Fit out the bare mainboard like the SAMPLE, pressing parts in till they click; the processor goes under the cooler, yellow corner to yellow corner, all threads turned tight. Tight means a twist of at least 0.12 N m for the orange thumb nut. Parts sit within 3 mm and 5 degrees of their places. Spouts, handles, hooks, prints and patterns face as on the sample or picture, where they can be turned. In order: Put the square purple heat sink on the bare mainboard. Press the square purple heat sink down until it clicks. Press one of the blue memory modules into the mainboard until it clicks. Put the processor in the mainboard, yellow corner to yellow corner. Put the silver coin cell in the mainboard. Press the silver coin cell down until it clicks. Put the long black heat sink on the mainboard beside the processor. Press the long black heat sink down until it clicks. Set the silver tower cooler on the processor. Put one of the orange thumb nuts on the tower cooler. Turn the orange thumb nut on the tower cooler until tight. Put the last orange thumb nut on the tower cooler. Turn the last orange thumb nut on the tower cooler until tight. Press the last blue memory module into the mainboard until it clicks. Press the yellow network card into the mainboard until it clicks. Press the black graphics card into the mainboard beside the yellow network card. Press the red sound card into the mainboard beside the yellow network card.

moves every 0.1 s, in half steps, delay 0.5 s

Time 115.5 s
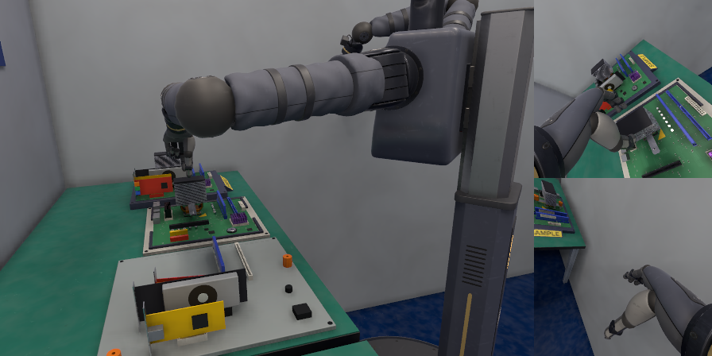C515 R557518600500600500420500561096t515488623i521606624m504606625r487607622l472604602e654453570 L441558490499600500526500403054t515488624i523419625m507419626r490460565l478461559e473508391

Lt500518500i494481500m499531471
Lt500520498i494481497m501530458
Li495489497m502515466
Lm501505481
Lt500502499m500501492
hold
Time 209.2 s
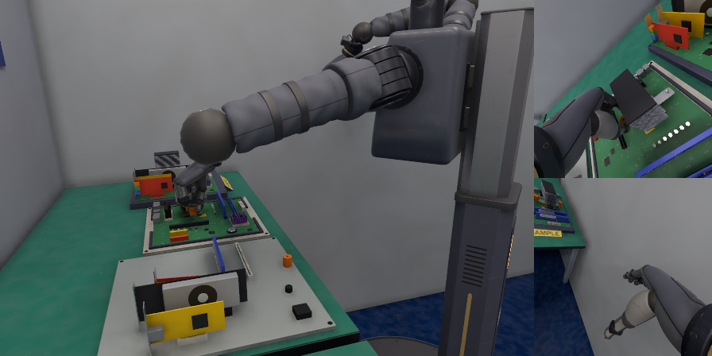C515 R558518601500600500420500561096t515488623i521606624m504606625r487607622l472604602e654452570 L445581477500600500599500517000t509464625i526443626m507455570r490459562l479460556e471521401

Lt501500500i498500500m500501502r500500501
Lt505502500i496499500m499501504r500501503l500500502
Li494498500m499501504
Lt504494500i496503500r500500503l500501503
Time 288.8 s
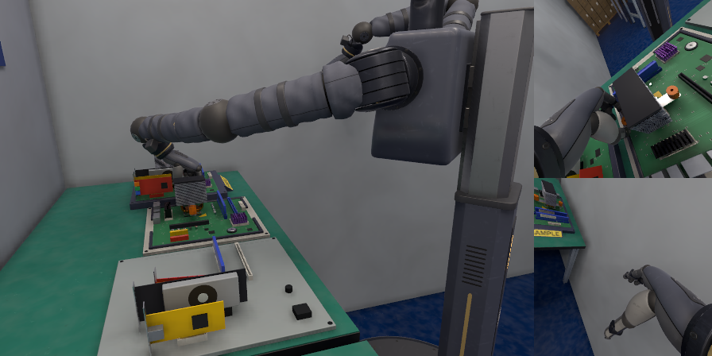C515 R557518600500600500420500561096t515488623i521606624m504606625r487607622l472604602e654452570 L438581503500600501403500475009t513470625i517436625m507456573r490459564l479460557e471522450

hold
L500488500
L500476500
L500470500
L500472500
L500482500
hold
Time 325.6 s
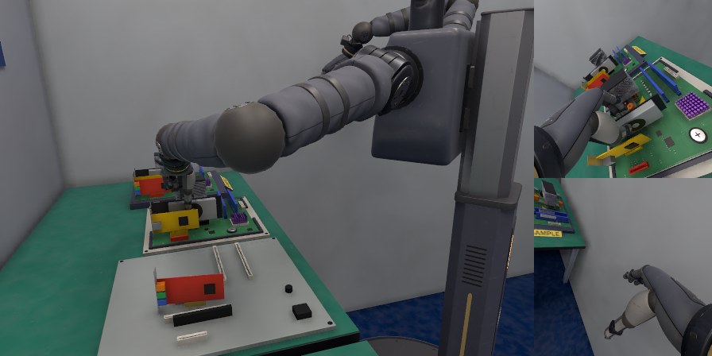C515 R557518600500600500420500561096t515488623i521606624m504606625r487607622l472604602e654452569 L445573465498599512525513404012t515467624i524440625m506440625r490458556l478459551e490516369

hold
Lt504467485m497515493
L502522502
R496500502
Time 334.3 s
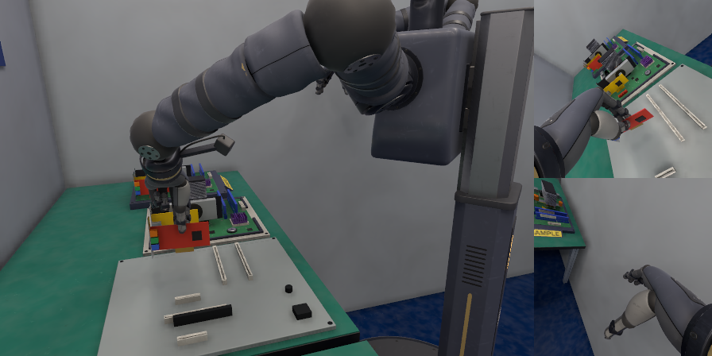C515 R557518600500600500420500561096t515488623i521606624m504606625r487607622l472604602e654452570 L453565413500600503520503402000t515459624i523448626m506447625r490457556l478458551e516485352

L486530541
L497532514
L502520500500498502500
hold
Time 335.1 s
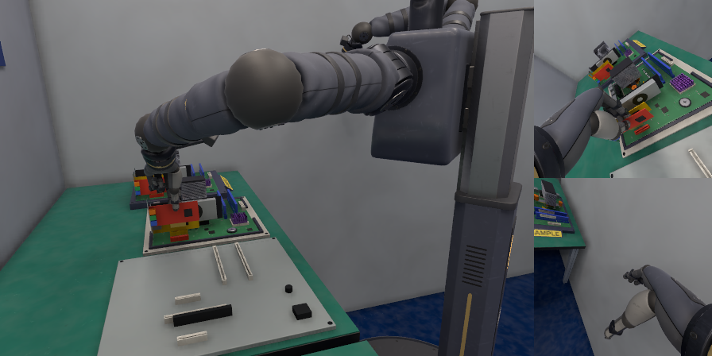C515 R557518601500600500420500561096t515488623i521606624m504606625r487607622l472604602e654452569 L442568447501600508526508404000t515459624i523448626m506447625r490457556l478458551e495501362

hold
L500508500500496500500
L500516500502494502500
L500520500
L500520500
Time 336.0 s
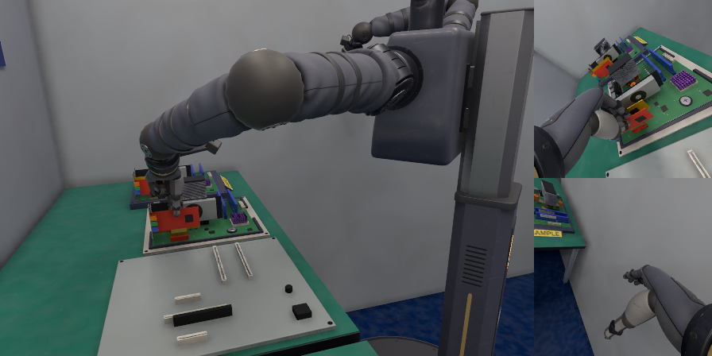C515 R557518601500600500420500561096t515488623i521606624m504606625r487607622l472604602e654452570 L442572447499600509529509405000t515459624i523448626m506447625r490457556l478458551e496501362

hold
hold
L500508500t504474487i496515493m499513492
L500514500t505469484i496517492m499516491
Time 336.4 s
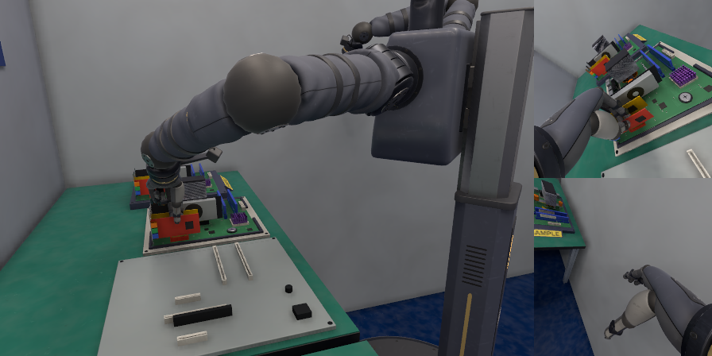C515 R557518601500600500420500561096t515488623i521606624m504606625r487607622l472604602e654452570 L442576447499600509529509405000t515459624i523448626m506447625r490457556l478458551e495502363

L500520498i497519491
L500524498
L502524498i497518491
Lt504469483
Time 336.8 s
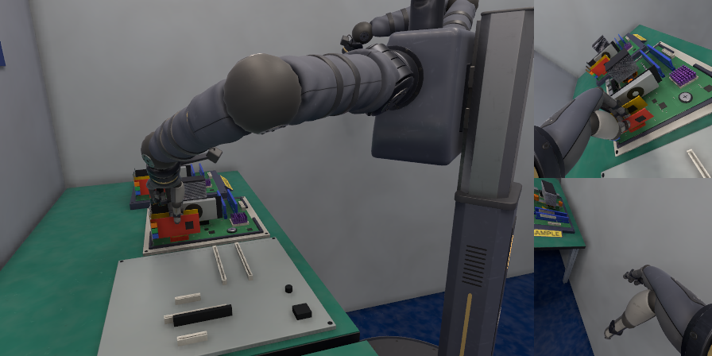C515 R557518601500600500420500561096t515488623i521606624m504606625r487607622l472604602e654452570 L442576447499600509529509405000t515459624i523448626m506447625r490457556l478458551e495502363

hold
hold
R496500500 L502512500t503476489i496513494m500512494
L502502500t501491497i499505498m500504498
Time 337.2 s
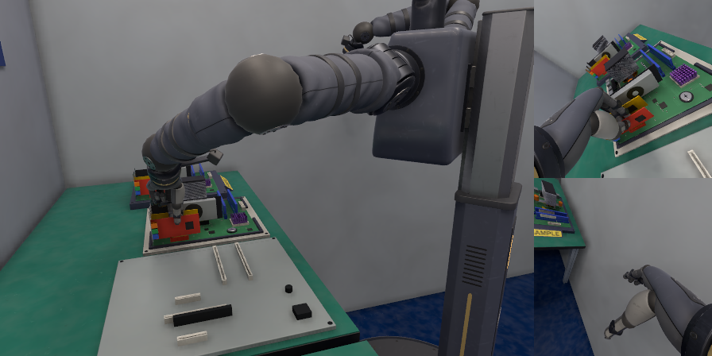C515 R558518601500600500420500561096t515488623i521606624m504606625r487607622l472604602e654452570 L442576447497600509529510405000t516459624i524449626m505448624r490457556l478458551e494503363

L500502500t500501500i501499500m499500500
L502502498t500502500i501498500m499498500
L502502498t500503500i500497500m499497500
Lt500503500i500497500m499496500
hold
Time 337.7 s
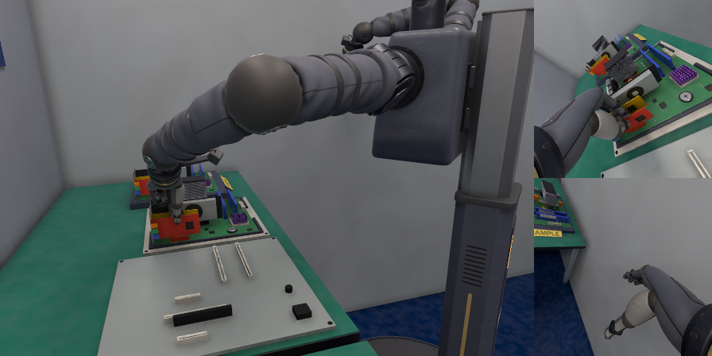C515 R558518600500600500420500561096t515488623i521606624m504606625r487607622l472604602e654452570 L442576447498600509529509405000t515459623i522448626m507448625r490457556l478458551e495503363

Li500496500m500498500r500502502l500501502
L500496500t500501500m501499500r500501504
R500500500 L500474500t500501501r500503504l501502505
L500448500t500501501m501499501r500501506l501501503
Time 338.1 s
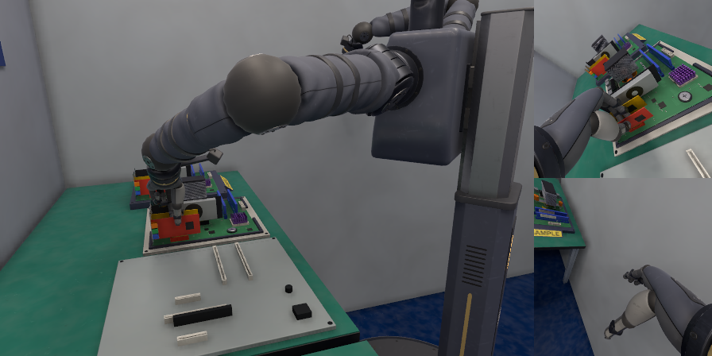C515 R558518601500600500420500561096t515488623i521606624m504606625r487607622l472604602e654453569 L442576447499600509529509405002t515462624i523445626m505445625r490457556l478458551e495502363

L506430500r500500504l501502504
L514422503t500501500m500499500r500500504l501502503
L528424503
L540434504r500500502l500500502
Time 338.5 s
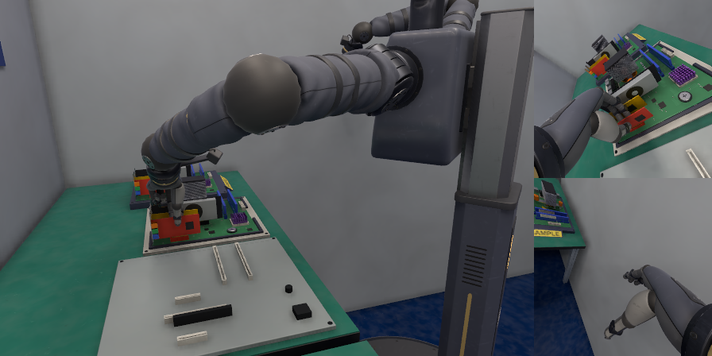C515 R557518600500600500420500561096t515488623i521606624m504606625r487607622l472604602e654452569 L442576447499600509529509405007t515464624i524441626m506442625r490458559l478459553e495502363

L528460501
hold
hold
hold
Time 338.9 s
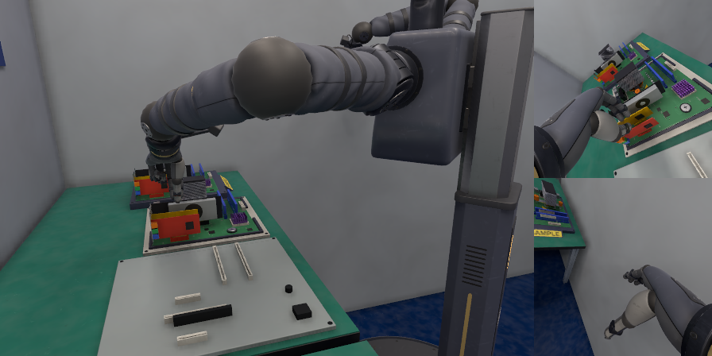C515 R557518600500600500420500561096t515488623i521606624m504606625r487607622l472604602e654452569 L444560447498600509529509405009t515465625i524441626m506441625r490460564l479462558e498498360

L500500500
hold
L502498500
hold
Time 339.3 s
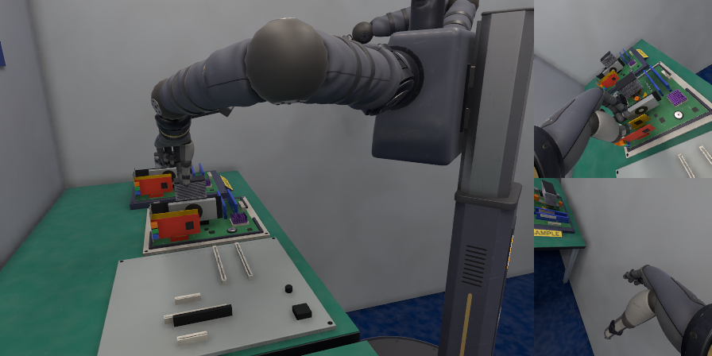C515 R558518600500600500420500561096t515488623i521606624m504606625r487607622l472604602e654452569 L449553447498600509529509405010t515466624i524441626m506441625r490460566l479461559e502493358

hold
L526476503t500504500i500496500m500496500
L550452505t500512500i500488500m500488500
L552450505t500520500i500480500m500480500
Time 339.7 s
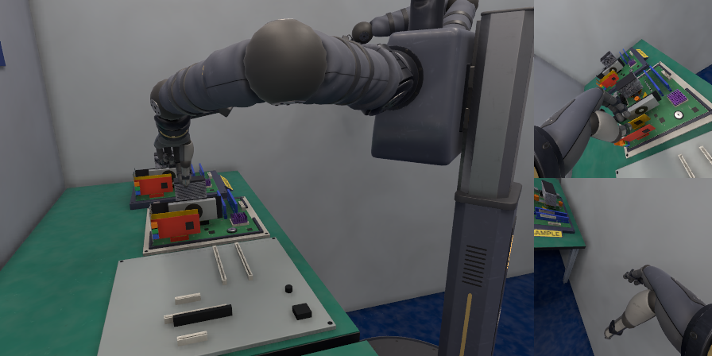C515 R557518600500600500420500561096t515488623i521606624m504606625r487607622l472604602e654452569 L449553447499600509529509405010t515466624i524441626m506441625r490460566l479461559e502494358

L542464504t500520500i500480500m500480500
L520482503
L504496500
hold
Lt500501500
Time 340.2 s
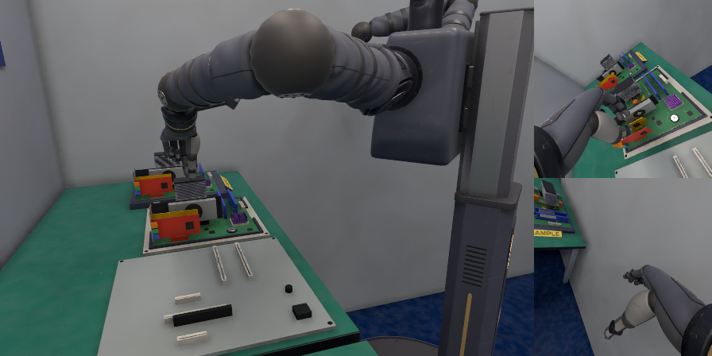C515 R557518600500600500420500561096t515488623i521606624m504606625r487607622l472604602e654452570 L454548448499600509529509405019t515470625i524436626m506436625r490460566l479461559e505490356

hold
hold
hold
hold
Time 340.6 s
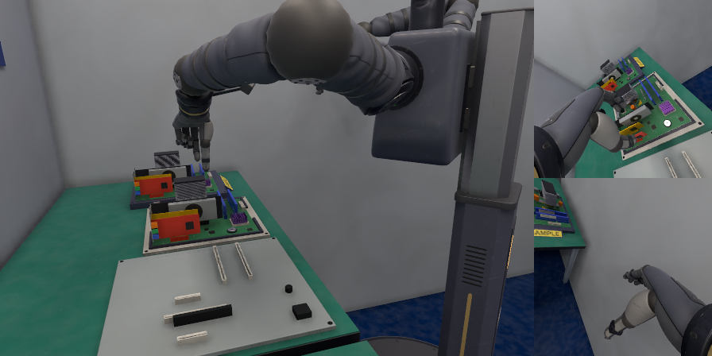C515 R557518600500600500420500561096t515488623i521606624m504606625r487607622l472604602e654452569 L460543449498600509529509405058t515490625i524417626m506416625r490460566l479461559e508488355

hold
hold
hold
hold
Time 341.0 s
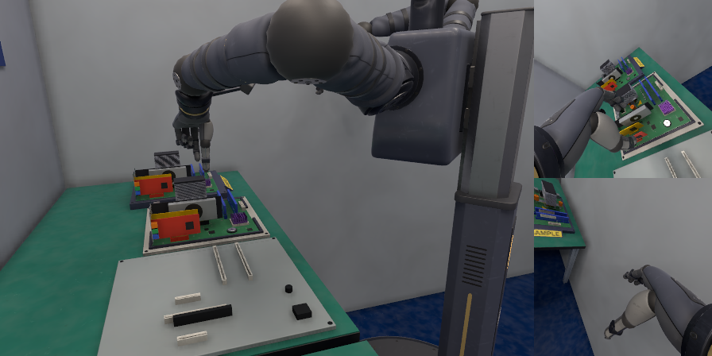C515 R558518600500600500420500561096t515488623i521606624m504606625r487607622l472604602e654452569 L460543449499600509529509405059t515491625i524416626m506416625r490460566l479461559e508488355

hold
hold
hold
hold
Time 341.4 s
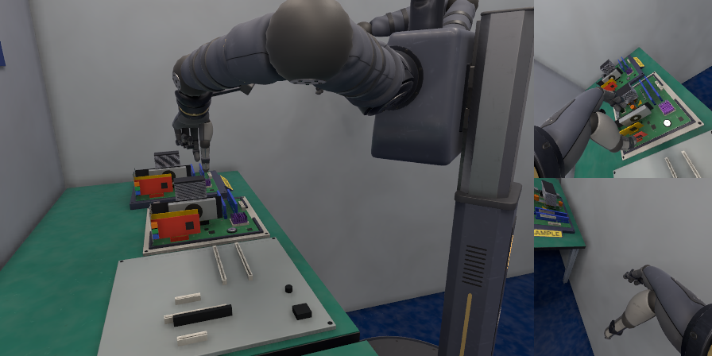C515 R557518600500600500420500561096t515488623i521606624m504606625r487607622l472604602e654452569 L460543448499600509529509405059t515491625i524416626m506416625r490460566l479461559e508488355

hold
hold
hold
hold
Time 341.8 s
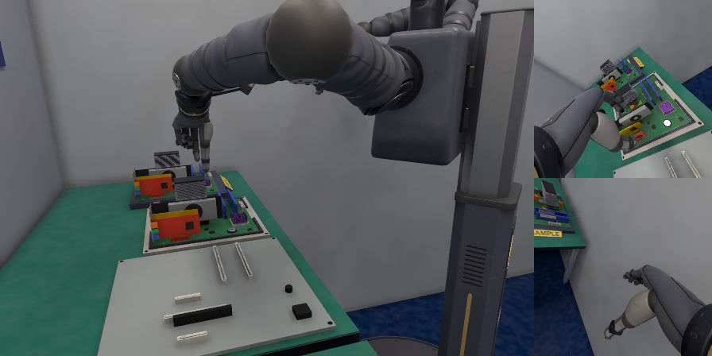C515 R557518600500600500420500561096t515488623i521606624m504606625r487607622l472604602e654452569 L460543448499600509529509405059t515491625i524416626m506416625r490460566l479461559e508488355

done
